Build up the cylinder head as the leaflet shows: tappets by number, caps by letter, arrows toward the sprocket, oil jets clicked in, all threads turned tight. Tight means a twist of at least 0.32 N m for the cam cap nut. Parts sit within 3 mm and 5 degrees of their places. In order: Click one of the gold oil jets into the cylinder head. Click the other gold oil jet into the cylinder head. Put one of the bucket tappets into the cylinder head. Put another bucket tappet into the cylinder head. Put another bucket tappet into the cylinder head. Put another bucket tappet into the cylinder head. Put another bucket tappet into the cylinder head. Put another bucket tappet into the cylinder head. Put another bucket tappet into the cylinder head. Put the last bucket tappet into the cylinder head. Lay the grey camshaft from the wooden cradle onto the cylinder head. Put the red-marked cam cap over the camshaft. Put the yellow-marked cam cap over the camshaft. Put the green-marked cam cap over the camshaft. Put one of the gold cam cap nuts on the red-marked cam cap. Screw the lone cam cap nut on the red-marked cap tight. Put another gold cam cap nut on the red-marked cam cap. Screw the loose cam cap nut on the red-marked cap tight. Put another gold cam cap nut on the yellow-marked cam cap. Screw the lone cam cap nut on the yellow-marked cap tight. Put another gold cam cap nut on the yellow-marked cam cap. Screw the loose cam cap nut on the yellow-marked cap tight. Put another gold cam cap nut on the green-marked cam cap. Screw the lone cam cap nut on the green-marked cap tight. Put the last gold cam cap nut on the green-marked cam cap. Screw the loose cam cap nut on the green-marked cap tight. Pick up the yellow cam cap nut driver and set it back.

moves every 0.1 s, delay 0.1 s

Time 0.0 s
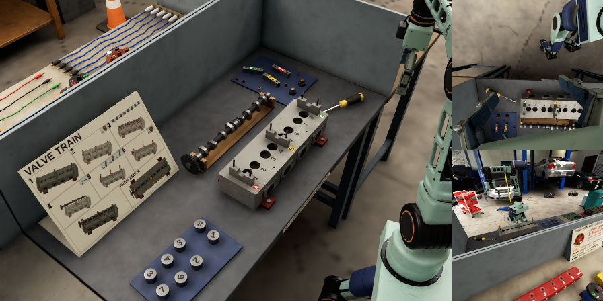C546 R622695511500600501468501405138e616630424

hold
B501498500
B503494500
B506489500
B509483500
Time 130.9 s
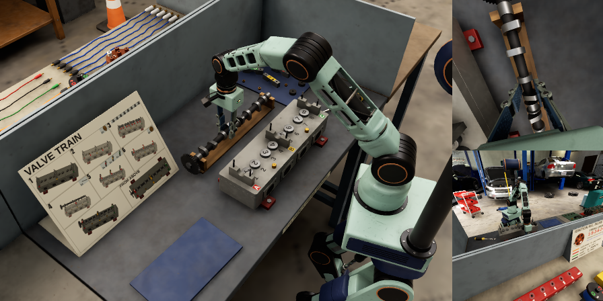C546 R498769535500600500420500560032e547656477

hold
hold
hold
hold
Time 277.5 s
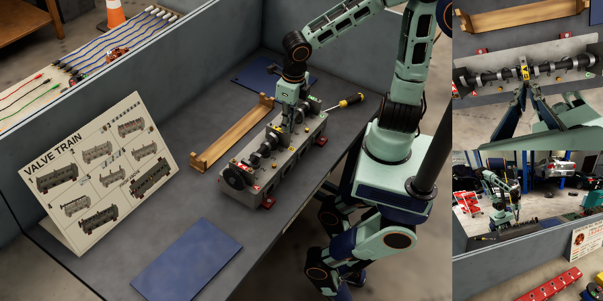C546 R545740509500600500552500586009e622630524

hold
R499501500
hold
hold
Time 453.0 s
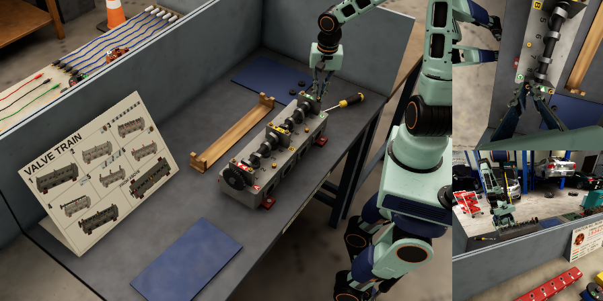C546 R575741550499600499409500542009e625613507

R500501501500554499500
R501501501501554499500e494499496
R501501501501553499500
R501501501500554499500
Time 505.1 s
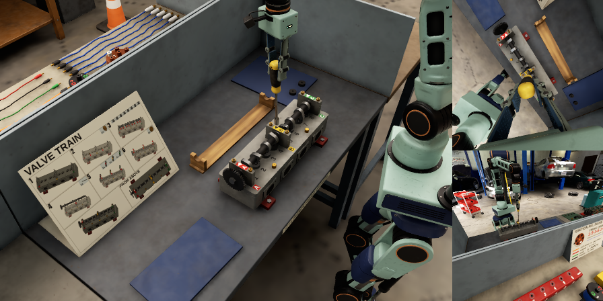C546 R534692516508599492437511577031e611612496

R503502499495486497500
R503502498497488497500
R502503498498492498500
R501504499498495498500
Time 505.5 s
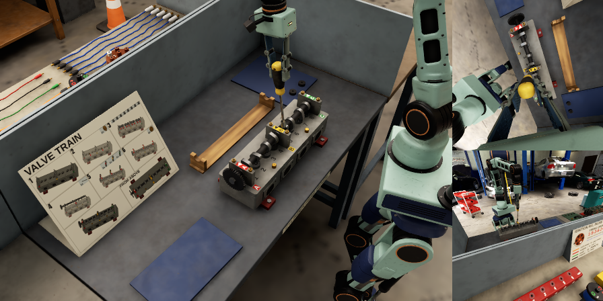C546 R536693515515598488424519562031e609614500

R501503500
hold
hold
hold
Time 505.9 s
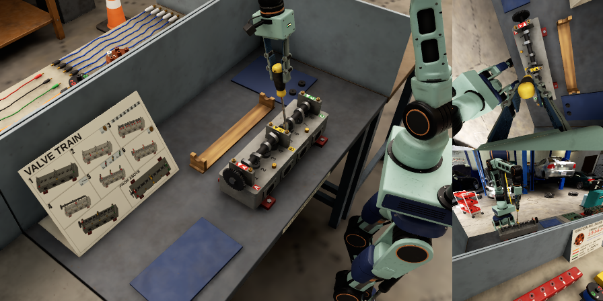C546 R536694515517598487423521559031e608614501

hold
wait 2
R500502500
R499505501
R499506501
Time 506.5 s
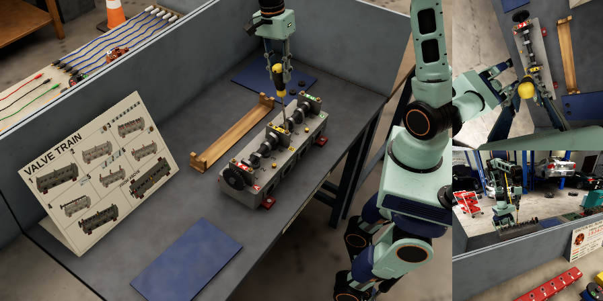C546 R536695515517598487423521560031e608615501

R499506501
hold
hold
hold
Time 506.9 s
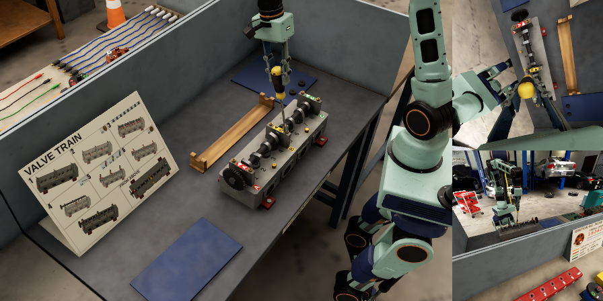C546 R535697515517598487423522560031e607615502

R501501500
R501500499
R502501498
R503501497
R505501497500500500500
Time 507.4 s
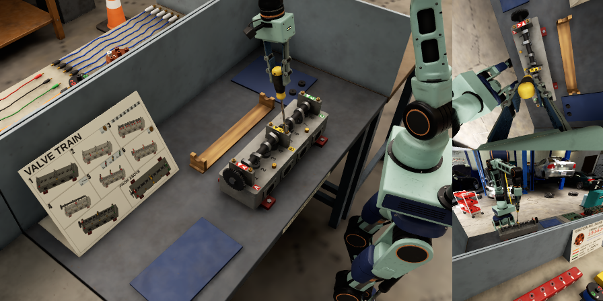C546 R536697515517598487423521560031e608614501

R505501497500501500500
R505501497
R505502496499501499500
R506501495501502501500
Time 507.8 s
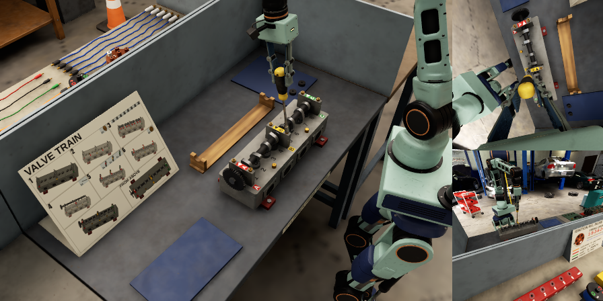C546 R538697514515598488423519561031e610613498

R509501493502504502500
R510501492503505503500
R509501492503504503500
R510501490505503505500
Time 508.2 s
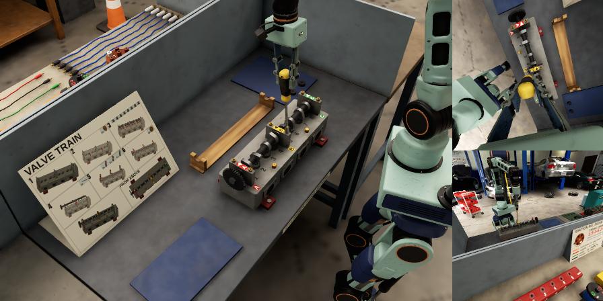C546 R541697511507600493426510567031e618609488

R511501489507503507500
R507500493
hold
R499500502500500499500
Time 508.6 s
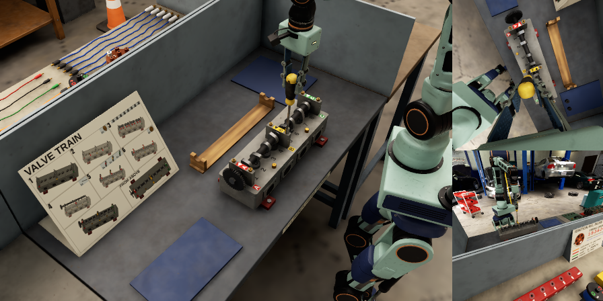C546 R544697508500600499427500569031e624607478

hold
hold
R500500500501506500500
R499500500501512499500
